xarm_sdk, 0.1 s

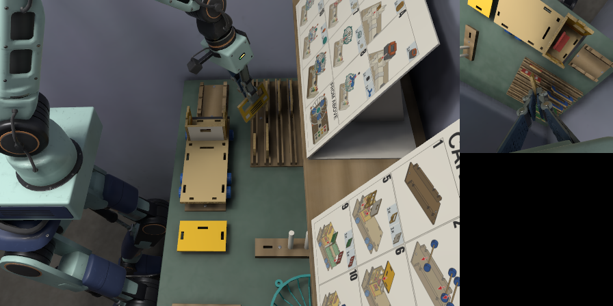R 478 196 181, 29 -1 -96, -70 69 -21, 5. Base. Camera 515 -562 1024, -8 57 -82, 100 3 -7
arm.set_servo_cartesian([478.4, 196.0, 181.4, -167.5, 11.0, -132.1])
arm.set_gripper_position(28)
base.move(0.0, 0.0, 0.0)

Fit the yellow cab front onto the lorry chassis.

arm.set_servo_cartesian([437.5, 206.8, 199.1, -173.2, 10.7, -149.3])
arm.set_gripper_position(20)
base.move(-0.2, -0.2, 0.0)
